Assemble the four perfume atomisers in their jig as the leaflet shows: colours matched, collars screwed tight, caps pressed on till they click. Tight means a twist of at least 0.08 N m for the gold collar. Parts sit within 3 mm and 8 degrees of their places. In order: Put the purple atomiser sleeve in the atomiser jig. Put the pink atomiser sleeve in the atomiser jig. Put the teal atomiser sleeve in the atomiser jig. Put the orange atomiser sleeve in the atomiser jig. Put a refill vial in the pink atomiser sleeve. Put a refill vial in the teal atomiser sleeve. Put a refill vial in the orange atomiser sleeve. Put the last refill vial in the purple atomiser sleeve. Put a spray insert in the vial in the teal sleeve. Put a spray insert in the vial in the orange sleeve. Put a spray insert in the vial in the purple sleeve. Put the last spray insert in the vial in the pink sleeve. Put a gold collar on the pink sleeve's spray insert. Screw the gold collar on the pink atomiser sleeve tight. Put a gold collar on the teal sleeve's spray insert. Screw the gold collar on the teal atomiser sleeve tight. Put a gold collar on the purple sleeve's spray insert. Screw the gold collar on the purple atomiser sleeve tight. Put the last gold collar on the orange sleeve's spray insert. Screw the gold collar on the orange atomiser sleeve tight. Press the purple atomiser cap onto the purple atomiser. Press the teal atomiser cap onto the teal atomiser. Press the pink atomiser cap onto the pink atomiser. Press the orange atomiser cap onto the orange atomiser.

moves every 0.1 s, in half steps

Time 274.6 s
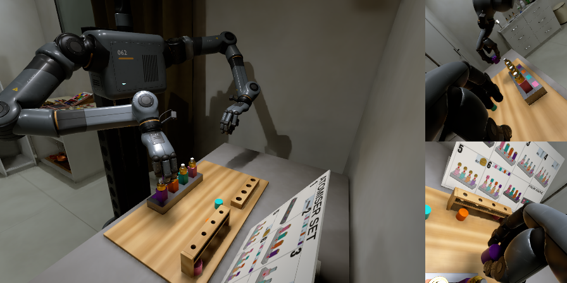C524 R467588382502600496552496414018t516529623i525564624m506563624r487542557e367548376 L518581456481594472550534580035t517480623i526427625m506428624r487460567e517493553

R460476535498508501500
R473504522501506502500
R485512510
hold
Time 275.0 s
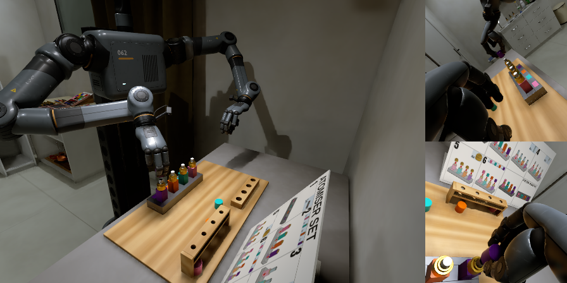C524 R462588386501600496549496413018t516529623i525564624m506563624r486543557e364549377 L518581456481594472550534580035t517480623i526427625m506428624r487460567e517493553

hold
hold
R500514500503500496500
R500526500505500493500
R497532499
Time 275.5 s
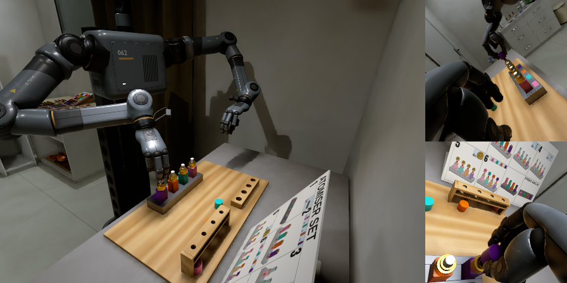C524 R462591386504600499548497413018t516529623i525564624m506563624r486543557e362549378 L518581456481594472550534580035t517480623i526427625m506428624r487460567e517493553

R499532498
R500528500
R501520502
R499516503
